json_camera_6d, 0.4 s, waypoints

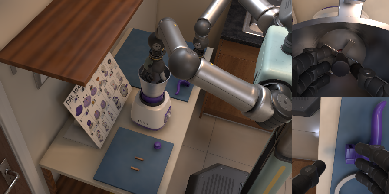R 255 -111 1742, -5 67 74, -99 -12 5, 41, tips 0 -30 145, 23 29 147, 0 29 147, -23 29 146. L 34 -68 1476, -5 67 74, 85 42 -32, 27, tips 0 23 145, 23 -21 147, 0 -22 147, -23 -21 147. Base. Camera 1291, 5 -67 -74
{"right": {"position": [0.255, -0.111, 1.742], "rotation": [-0.126, 0.734, -0.667, -0.991, -0.125, 0.051], "gripper": 0.041, "thumb": [0.000, -0.030, 0.145], "index": [0.023, 0.029, 0.147], "middle": [0.000, 0.029, 0.147], "ring": [-0.023, 0.029, 0.146]}, "left": {"position": [0.034, -0.068, 1.476], "rotation": [0.526, -0.611, 0.591, 0.849, 0.419, -0.322], "gripper": 0.027, "thumb": [0.000, 0.023, 0.145], "index": [0.023, -0.021, 0.147], "middle": [0.000, -0.022, 0.147], "ring": [-0.023, -0.021, 0.147]}, "base": [0.000, 0.000, 0.000]}

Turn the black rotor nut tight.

{"right": {"position": [0.255, -0.111, 1.742], "rotation": [-0.126, 0.735, -0.666, -0.991, -0.125, 0.050], "gripper": 0.042, "thumb": [0.000, -0.031, 0.145], "index": [0.023, 0.029, 0.146], "middle": [0.000, 0.029, 0.147], "ring": [-0.023, 0.029, 0.146]}, "left": {"position": [0.035, -0.066, 1.476], "rotation": [0.543, -0.603, 0.585, 0.838, 0.430, -0.334], "gripper": 0.008, "thumb": [0.000, 0.018, 0.145], "index": [0.023, -0.016, 0.147], "middle": [0.000, -0.016, 0.147], "ring": [-0.023, -0.016, 0.147]}, "base": [0.000, 0.000, 0.000]}
